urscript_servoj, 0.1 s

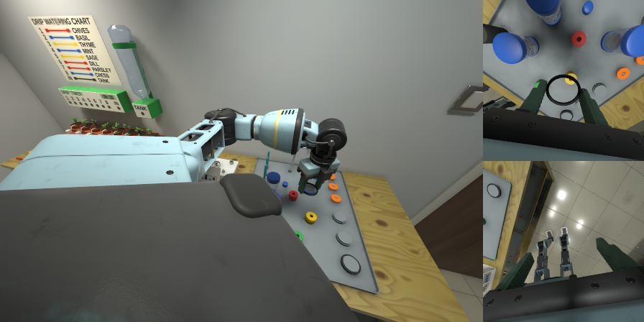R joints 106 39 -56 131 -71 115 -85, 325 -168 348, 0 0 -100, 0 -100 0, 110. L joints 94 57 -74 103 -98 94 -53, 485 324 181, 0 0 -100, 99 -13 0, 57. Torso joints 459. Base. Head 66 39. Camera 116 78 607, 32 71 -63, 91 -41 0
servoj([1.8505, 0.6841, -0.9785, 2.2795, -1.2381, 2.0130, -1.4867]) # right
rq_move(0) # right
servoj([1.6469, 1.0010, -1.2969, 1.7987, -1.7061, 1.6428, -0.9320]) # left
rq_move(123) # left
set_torso([0.459])
set_base([0.000, 0.000, 0.0000])
set_head([1.1510, 0.6860])

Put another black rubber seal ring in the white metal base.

servoj([1.6133, 1.1496, -1.2795, 1.8695, -1.6860, 1.6188, -0.9876]) # left
rq_move(133) # left
